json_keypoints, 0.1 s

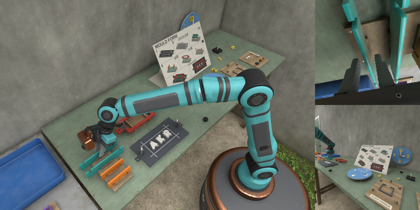R 576 658 51, 0 42 -91, -100 -2 -1, 27. Camera 16 838 910, 50 -48 -72, -68 -73 1
{"arm": {"points": [576.5, 607.4, 159.3, 599.3, 658.8, 50.8, 552.7, 657.8, 50.5]}}

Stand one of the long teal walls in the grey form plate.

{"arm": {"points": [576.4, 610.3, 152.2, 599.3, 661.8, 43.8, 552.7, 660.8, 43.5]}}
